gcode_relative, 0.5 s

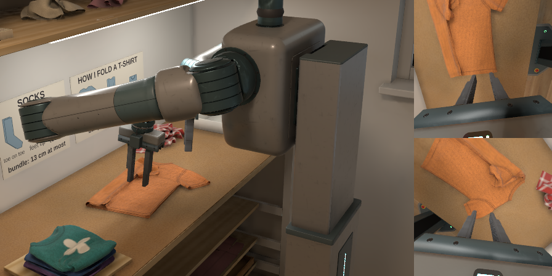R 440 -229 131, 9 -1 -100, 56 -83 6, 39. L 449 42 114, 13 3 -99, -98 -14 -14, 39. Base. Camera -535 1322 892, 47 -80 -37, -87 -50 -1

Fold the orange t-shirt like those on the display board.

T1 G91 G1 X-36.8 Y2.6 Z-31.6 A-3.7 B-0.2 C16.7 S39.2
T2 G91 G1 X-17.8 Y-1.5 Z-25.5
